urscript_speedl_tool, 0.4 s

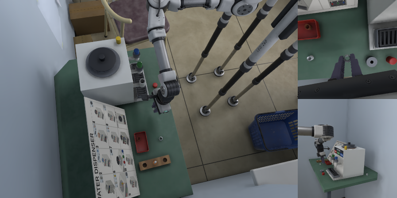R 82 1045 343, -20 98 -6, -32 -1 95, 17. Base. Camera 1121, 5 94 35, 100 -5 0

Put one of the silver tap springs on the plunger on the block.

speedl(in_tool([0.077, -0.220, -0.006, 0.04, -0.01, -0.12]), a=5)
rq_move(234)
set_base([0.000, 0.000, 0.000])
